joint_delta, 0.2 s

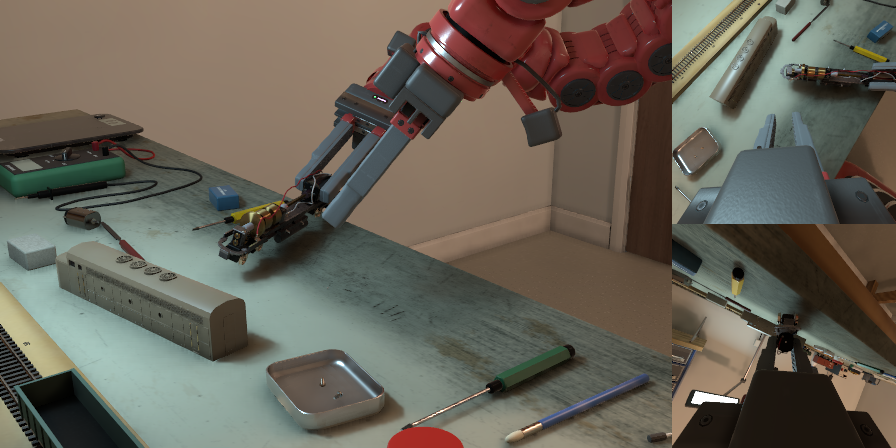R joints 40 -4 14 32 74 -20 112, 530 -247 900, 86 30 -41, -44 83 -33, 19. L joints -27 8 17 27 47 -31 -7, 607 -93 930, 40 -47 -79, -76 -65 0, 22. Torso joints 736. Camera 991 447 1140, -54 -78 -32, -82 58 -3

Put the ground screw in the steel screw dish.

R521515477491520470554481
